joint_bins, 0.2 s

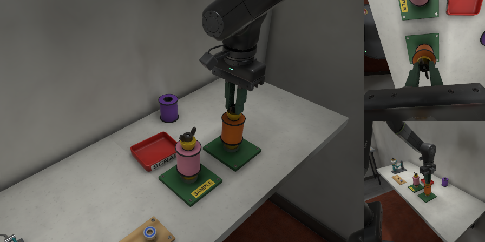R joints -28 38 92 0 49 97, 503 165 142, 0 0 -100, 93 37 0, 19. Torso joints 504. Base. Camera -10 478 552, 75 -26 -61, -35 -94 -3

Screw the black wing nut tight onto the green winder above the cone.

128 128 128 129 129 202 32 128 128 128 128
